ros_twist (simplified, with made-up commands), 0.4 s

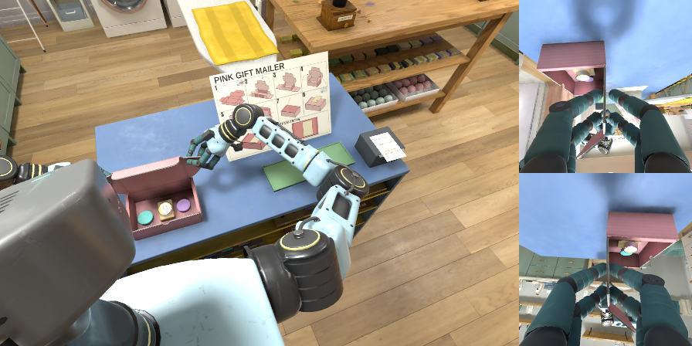R 522 -125 954, 9 76 -64, -100 5 -9, 0, tips 19 -3 129, 19 10 128, -19 11 128, -19 -3 129. L 529 130 952, 1 -77 -64, 100 -5 8, 7, tips 19 12 131, 19 -11 131, -19 -13 131, -19 14 131. Base. Camera -8 -121 1627, 52 -21 -83, -35 -94 2

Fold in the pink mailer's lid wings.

right_twist: {linear: {x: -0.011, y: -0.001, z: -0.002}, angular: {x: 0.03, y: 0.01, z: -0.31}}
right_gripper: {position: 0.000}
right_thumb: {thumb_x: 0.000, thumb_y: 0.000, thumb_z: 0.000}
right_index: {index_x: 0.000, index_y: 0.000, index_z: 0.000}
right_middle: {middle_x: 0.000, middle_y: 0.000, middle_z: 0.000}
right_ring: {ring_x: 0.000, ring_y: 0.000, ring_z: 0.000}
left_twist: {linear: {x: -0.009, y: -0.001, z: -0.004}, angular: {x: -0.01, y: -0.01, z: 0.33}}
left_gripper: {position: 0.000}
left_thumb: {thumb_x: 0.000, thumb_y: -0.015, thumb_z: 0.000}
left_index: {index_x: 0.000, index_y: -0.001, index_z: -0.002}
left_middle: {middle_x: 0.000, middle_y: 0.014, middle_z: 0.000}
left_ring: {ring_x: 0.000, ring_y: -0.014, ring_z: 0.000}
cmd_vel: {linear: {x: 0.000, y: 0.000}, angular: {z: 0.000}}
